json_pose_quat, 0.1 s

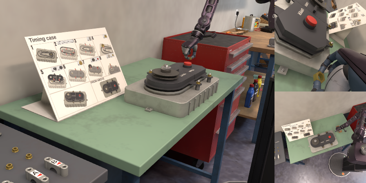R 240 -400 108, 0 0 -100, 98 19 0, 8, tips 15 24 91, 16 51 92, 5 38 53, -8 35 47, -18 35 43. Base. Camera 1226 805 455, -47 -82 -33, -88 48 7
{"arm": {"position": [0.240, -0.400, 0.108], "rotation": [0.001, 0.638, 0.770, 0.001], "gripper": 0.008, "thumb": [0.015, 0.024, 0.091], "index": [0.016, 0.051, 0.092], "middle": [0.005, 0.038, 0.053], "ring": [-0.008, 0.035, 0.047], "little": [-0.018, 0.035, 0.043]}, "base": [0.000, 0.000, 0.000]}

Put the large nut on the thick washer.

{"arm": {"position": [0.287, -0.363, 0.125], "rotation": [0.001, 0.604, 0.797, 0.001], "gripper": 0.000, "thumb": [0.014, 0.029, 0.088], "index": [0.016, 0.043, 0.089], "middle": [0.005, 0.037, 0.053]}}
